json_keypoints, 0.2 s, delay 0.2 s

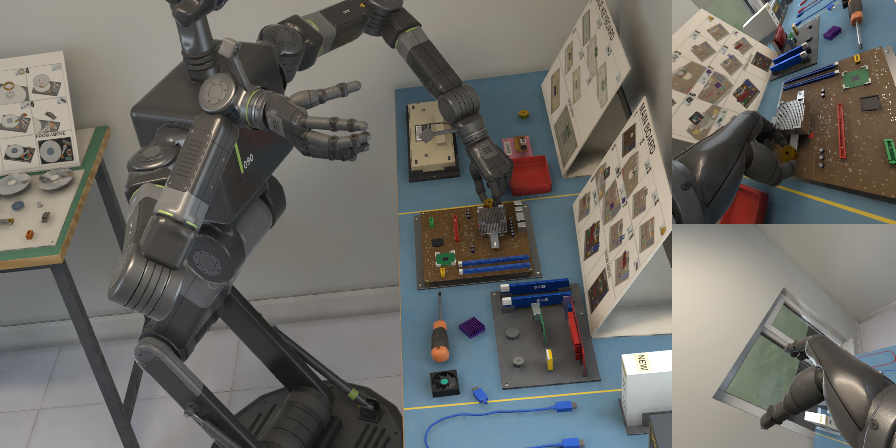R 456 -267 652, 87 49 1, 49 -87 -5, 96, tips 15 -12 123, 21 106 124, 4 106 125, -13 107 122, -28 104 102. L 404 332 47, 0 -1 -100, -83 55 -1, 13, tips 17 -28 124, 15 -66 126, 7 -45 63, -10 -43 56, -22 -42 51. Base. Camera 1125 -1438 1435, -43 68 -59, 89 43 -16
{"right": {"points": [350.9, -325.0, 650.8, 427.5, -216.0, 654.4, 483.9, -317.2, 648.6], "thumb": [14.9, -12.0, 123.1], "index": [21.1, 105.7, 124.2], "middle": [3.9, 106.3, 125.3], "ring": [-12.5, 106.7, 121.6], "little": [-28.2, 104.4, 102.2]}, "left": {"points": [403.3, 332.9, 167.5, 390.0, 340.7, 47.3, 417.6, 322.5, 47.6], "thumb": [17.0, -27.5, 124.3], "index": [14.9, -66.1, 126.0], "middle": [6.9, -45.2, 63.1], "ring": [-9.9, -43.1, 55.7], "little": [-21.8, -41.6, 51.0]}, "base": [0.0, 0.0, 0.000]}

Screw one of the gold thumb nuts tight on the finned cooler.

{"right": {"points": [350.7, -324.9, 651.1, 427.4, -215.9, 654.6, 483.8, -317.1, 648.7]}, "left": {"points": [403.3, 332.9, 166.6, 385.5, 336.5, 46.6, 421.4, 327.1, 46.7], "thumb": [16.9, -25.7, 123.3], "index": [14.8, -68.5, 125.6], "middle": [6.8, -45.3, 63.1], "ring": [-10.0, -43.3, 55.4], "little": [-21.4, -41.6, 51.0]}}
